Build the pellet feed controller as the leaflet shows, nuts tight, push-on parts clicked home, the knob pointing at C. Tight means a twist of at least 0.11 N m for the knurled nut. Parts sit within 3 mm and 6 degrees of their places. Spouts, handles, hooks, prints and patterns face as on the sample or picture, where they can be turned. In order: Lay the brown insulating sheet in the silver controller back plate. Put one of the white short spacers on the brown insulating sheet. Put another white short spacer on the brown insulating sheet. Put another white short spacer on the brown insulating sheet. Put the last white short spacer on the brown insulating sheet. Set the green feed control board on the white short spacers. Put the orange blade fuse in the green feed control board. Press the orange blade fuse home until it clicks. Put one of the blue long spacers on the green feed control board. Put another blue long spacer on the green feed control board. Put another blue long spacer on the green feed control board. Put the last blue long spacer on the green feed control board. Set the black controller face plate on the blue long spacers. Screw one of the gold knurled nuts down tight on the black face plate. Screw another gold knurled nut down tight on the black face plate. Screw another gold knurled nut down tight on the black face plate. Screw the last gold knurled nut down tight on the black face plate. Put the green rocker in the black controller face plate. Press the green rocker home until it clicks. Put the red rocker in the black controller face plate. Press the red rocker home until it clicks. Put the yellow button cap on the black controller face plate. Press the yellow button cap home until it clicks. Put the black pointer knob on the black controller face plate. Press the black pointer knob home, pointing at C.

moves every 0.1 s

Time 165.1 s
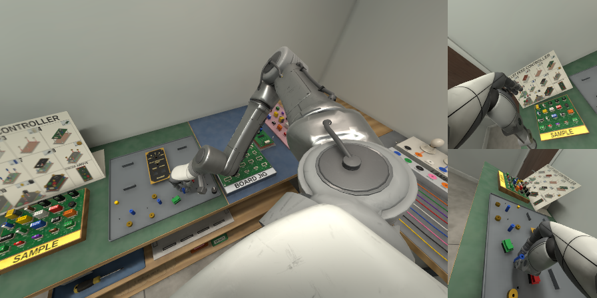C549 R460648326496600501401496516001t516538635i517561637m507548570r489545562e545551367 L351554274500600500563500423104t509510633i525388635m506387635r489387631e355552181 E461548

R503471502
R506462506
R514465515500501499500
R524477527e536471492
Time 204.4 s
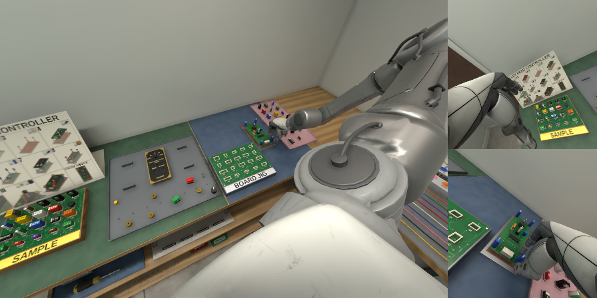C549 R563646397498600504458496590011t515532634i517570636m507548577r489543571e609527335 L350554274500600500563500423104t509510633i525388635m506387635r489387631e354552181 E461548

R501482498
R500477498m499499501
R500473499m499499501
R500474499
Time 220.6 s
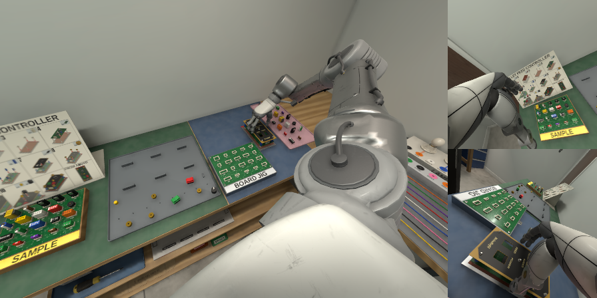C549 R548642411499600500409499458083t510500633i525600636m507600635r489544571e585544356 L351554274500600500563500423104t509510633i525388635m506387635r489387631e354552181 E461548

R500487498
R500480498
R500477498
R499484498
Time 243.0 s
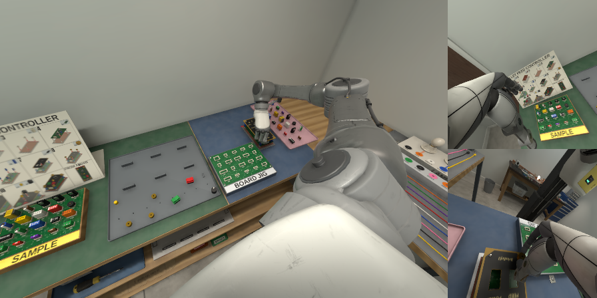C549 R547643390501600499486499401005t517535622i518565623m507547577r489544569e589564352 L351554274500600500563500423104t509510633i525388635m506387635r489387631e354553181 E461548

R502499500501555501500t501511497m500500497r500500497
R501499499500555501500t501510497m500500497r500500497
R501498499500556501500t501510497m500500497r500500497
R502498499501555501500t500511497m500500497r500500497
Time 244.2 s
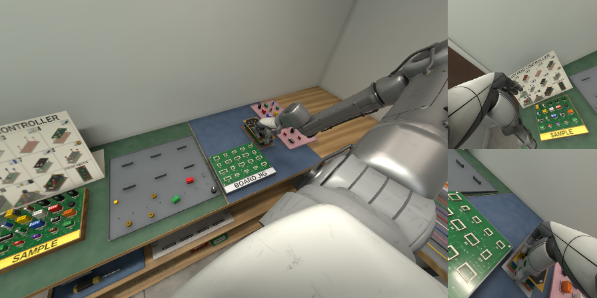C549 R547643391498600500446499584005t517535622i519564623m507548568r489546560e614534332 L350554275500600500563500423104t509510633i525388635m506387635r489387631e354553182 E461548

R502499498500555499500t501512496i502491496
R502500496500555498500t501512496
R501499496500555498500t501511496
R501499497500555498500t500511496
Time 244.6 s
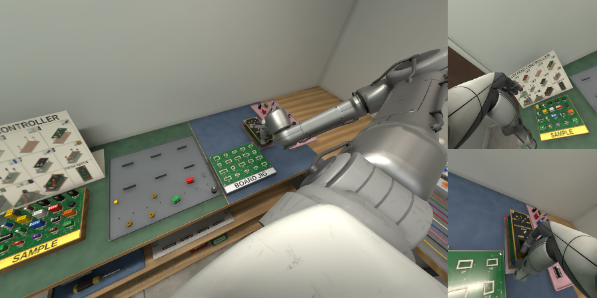C549 R547643391498600500525500597005t517536622i519565624m507548568r489546560e612541336 L350554275500600500563500423104t509510633i525388635m506387635r489387631e354553182 E461548

R501499498500555498500t500510496i501490495
R500499498500555498500t500511496
R500499498499555498500t500511497e471541522
R500499498499554498500t501511497
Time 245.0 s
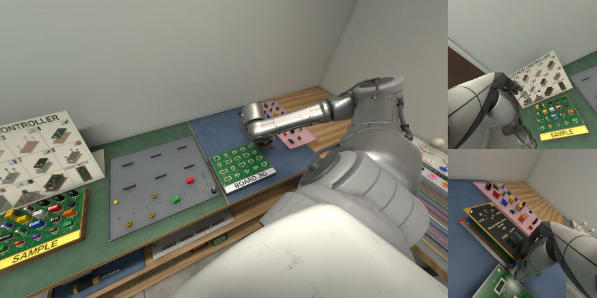C549 R548643390499600500588501548005t517535622i519564623m507548568r489546560e604559344 L351554274500600500563500423104t509510633i525388635m506387635r489387631e355553181 E461548

R500498498500537498500t501511497
R501498498500515498500t501511496
Rt501511496
Rt501511496
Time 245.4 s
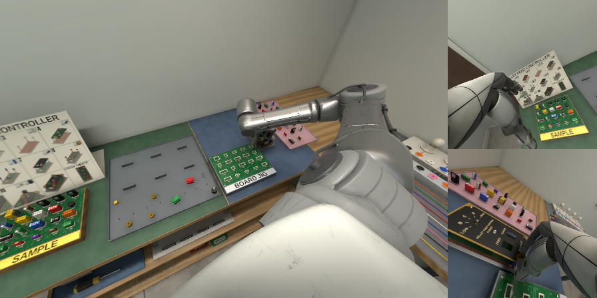C549 R548643390500600500596499527005t517535622i519565623m507548568r489546560e598565346 L351554274500600500563500423104t509510633i525388635m506387635r489387631e355553181 E461548

Rt500509497i501492497
R500499499t500504499i500497499
Rt500499500i500501500
hold
Rt500499500
Rt500499500i500501500
Rt500498500i500502500
Rt499496500i499505500
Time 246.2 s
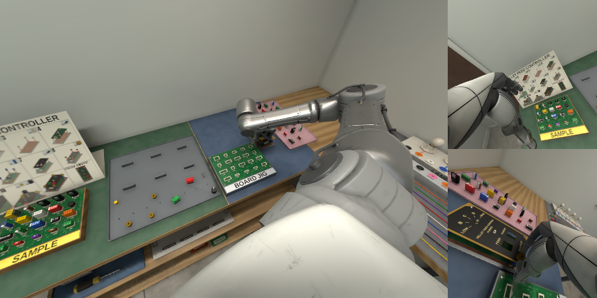C549 R548643390501600500596499527009t517532622i518567623m507548568r489546560e598566347 L351554274500600500563500423104t509510633i525388635m506387635r489387631e354553181 E461548

Ri499504500
Rt500498500m500499505r500498505
R500499499500498501500i500501500m500498508r500497507
R500499499500482501500i500501500m500498508r500497507
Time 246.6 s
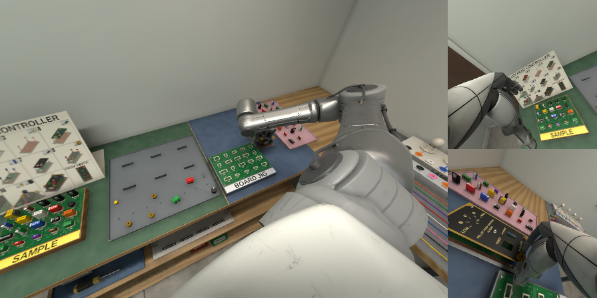C549 R548643390500600500596500528013t516529622i518571623m507547572r489544564e598565347 L351554274500600500563500423104t509510633i525388635m506387635r489387631e355553181 E461548

R500499500500460500500m500500507r500499506
R501499499500448500500m500501505r500500504e524466485
R501498498500445500500
R501498498501444501500r500500502
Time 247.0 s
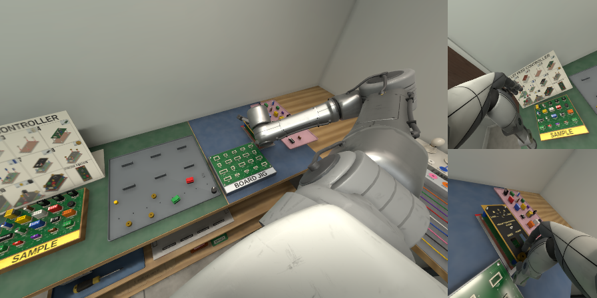C549 R547643391501600500557500582014t516529622i518572623m507547579r489543570e607553341 L351553274500600500563500423104t509510633i525388635m506387635r489387631e354553181 E461548

R501498499501444501500r500500501
R501499499500444501500
R500499499500444501500
R501498499500444502500
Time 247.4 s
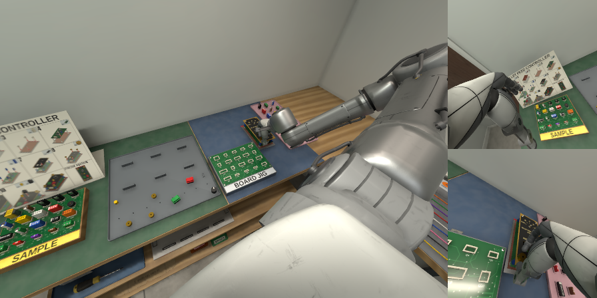C549 R547643391501600501478499598014t516529622i518572623m507547580r489543571e613537334 L350553275500600500563500423104t509510633i525388635m506387635r489387631e354553182 E461548

R501498499500445502500
R502499498499448501500
R504501498498452499500
R504500499499454500500
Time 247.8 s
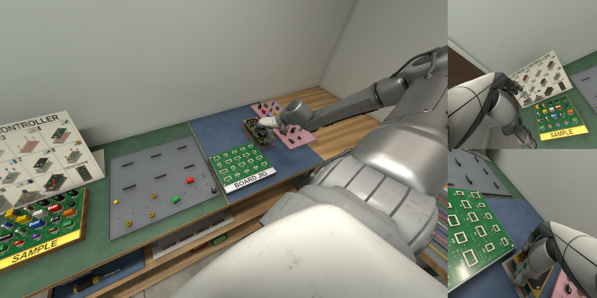C549 R547643391501600500417500555014t516529622i518572623m507547580r489543571e616538331 L350554275500600500563500423104t509510633i525388635m506387635r489387631e354553182 E461548

R502499500499450501500
R501499500500446501500
R500499500500445500500
R500499499499445500500
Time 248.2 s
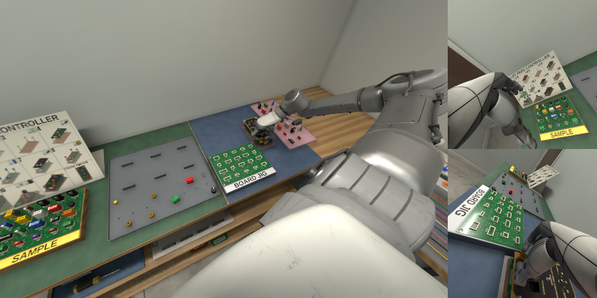C549 R547643391499600501402500481014t516529622i518572623m507547580r489543571e612553336 L350553275500600500563500423104t509510633i525388635m506387635r489387631e354553182 E461548

R500498499499444499500
R499498499499444499500
R499498499499445499500
R499498499499445499500
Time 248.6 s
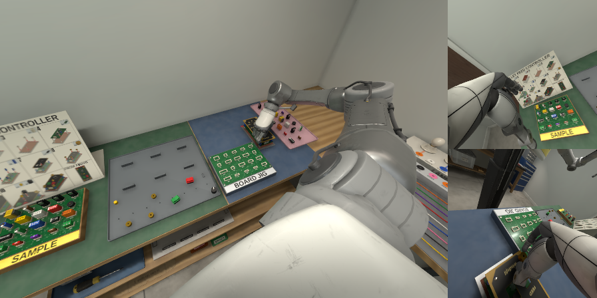C549 R547643391499600500447499415014t516529622i518572623m507547580r489543571e598564347 L350553274500600500563500423104t509510633i525388635m506387635r489387631e354553181 E461548

R499497498500445498500
R498497498500444498500
R499498498500444499500
R500498498500453499500
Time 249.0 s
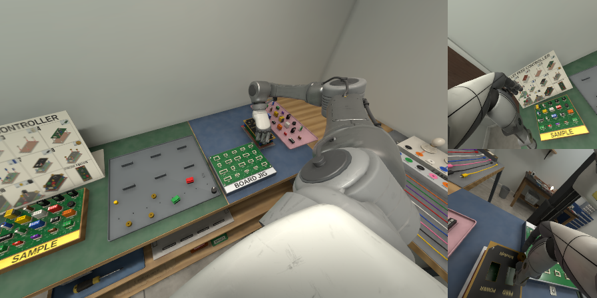C549 R547643390499600500526500403014t516529622i518572623m507547580r489543571e587564354 L351553274500600500563500423104t509510633i525388635m506387635r489387631e355553181 E461548

R500498498500474499500
hold
R500499499500499499500
hold
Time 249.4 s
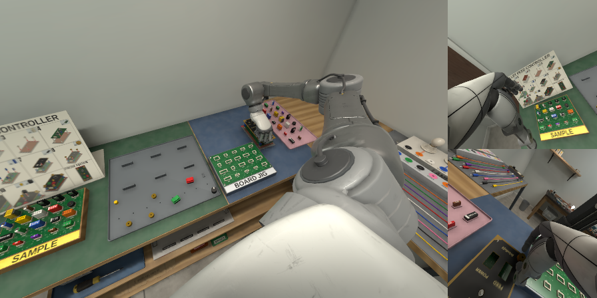C549 R547643390500600500547500412014t516529622i518572623m507547580r489543571e585563355 L351553274500600500563500423104t509510633i525388635m506387635r489387631e354553181 E461548

R500499499t500503500i500497500
Rt501505500i501495500
hold
Rt501505500i501495500
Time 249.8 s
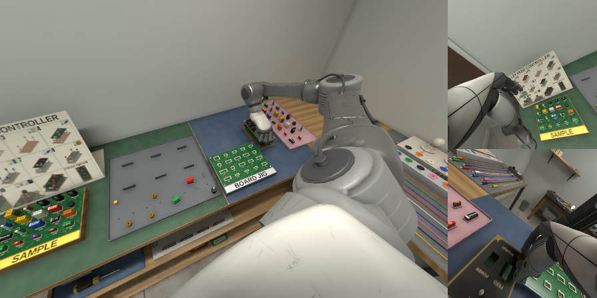C549 R547643390500600500547500412008t517533622i519568624m507547580r489543571e585563355 L351554274500600500563500423104t509510633i525388635m506387635r489387631e355553181 E461548

Rt500501500i500495500
Ri500495500
Rt500503499i500498499
Rt501508498i501495497m500500498r500501498
Rt501512496i502491495m500500496r500500497
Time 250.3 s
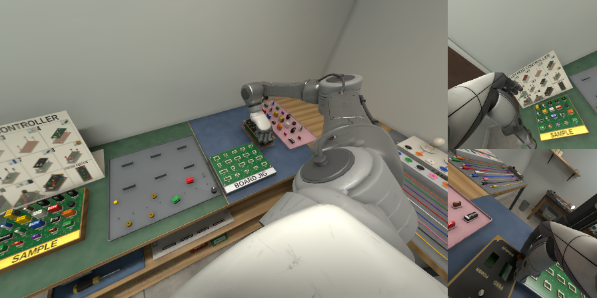C549 R547643390500600500547500412005t517534622i519565623m507547579r489544570e585563355 L351553274500600500563500423104t509510633i525388635m506387635r489387631e354553181 E461548

Rt501512496r500500497
Rt501512497i502490496m500500497r500500497
Rt501511497m500500497r500500497
Rt501511497m500500497r500500497
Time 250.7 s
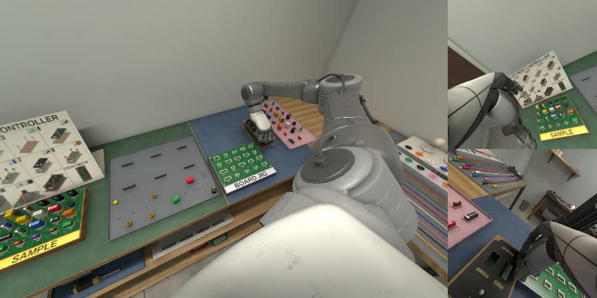C549 R547643390500600500547500412004t517535622i520565623m507547574r489544566e585563355 L351553274500600500563500423104t509510633i525388635m506387635r489387631e354553181 E461548

Rt501511496m500500497r500500497
R500499499500509500500t501511496m500500497r500501497
R500499499500530500500
R499499499500547500500t501511496m500500497r500501497
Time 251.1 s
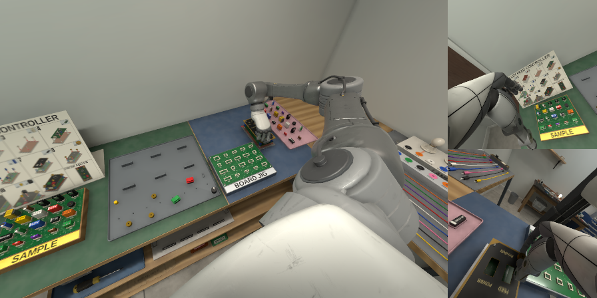C549 R547643390501600500520499402004t517536622i520565624m507547571r489544563e586564354 L351554274500600500563500423104t509510633i525388635m506387635r489387631e355553181 E461548

R500499500500554500500t501511497m500500497
R501499500501555500500
R501499500501555501500t501511497m500501498r500501499
R501499499501555501500
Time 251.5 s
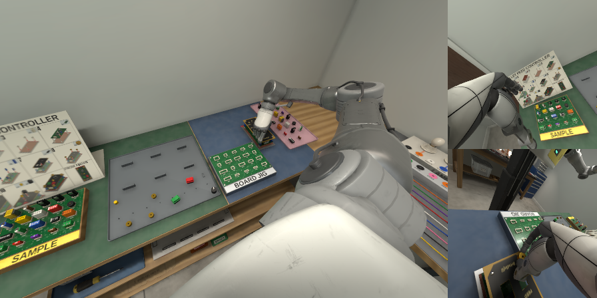C549 R547643391501600499442500418004t517536622i520565624m507548568r489545561e596565348 L351553274500600500563500423104t509510633i525388635m506387635r489387631e354553181 E461548

R501499499501556501500
R501499499501555501500
R501499499501555501500
R501499499501555501500
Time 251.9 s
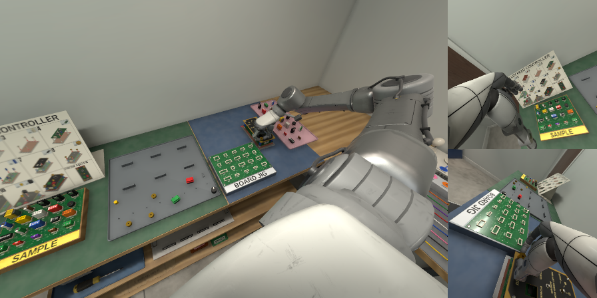C549 R547643391501600499401501487005t517536622i520565624m507549568r489546561e611555337 L350553274500600500563500423104t509510633i525388635m506387635r489387631e354553181 E461548

R501499498501555501500
R501499498501552501500
R501499498501544501500
R500499498501537500500
